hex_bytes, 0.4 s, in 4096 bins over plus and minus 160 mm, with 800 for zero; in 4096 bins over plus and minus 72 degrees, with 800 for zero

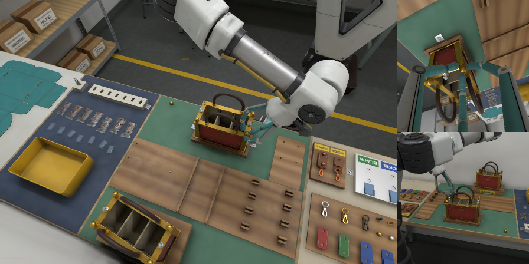R 140 606 357, -38 91 14, -89 -33 -31, 21, tips 0 -17 200, 14 8 199, -15 8 199. Base. Camera 740, -3 86 52, 100 4 0

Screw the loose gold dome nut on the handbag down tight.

7FE800800802800329E498008207F97E97F38018197F9801800800800
